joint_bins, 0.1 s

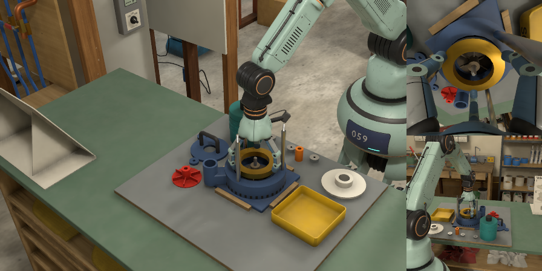R joints 15 31 99 2 44 -49, 491 -133 955, 0 0 -100, 84 54 0, 107, tips 0 -62 148, 55 30 147, -52 29 147. Torso joints 302. Camera 1331 508 1802, -58 -57 -58, -67 74 -6

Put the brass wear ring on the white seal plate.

129 121 124 128 139 128 165 128 128 128 128 128 128 128 128 128 128
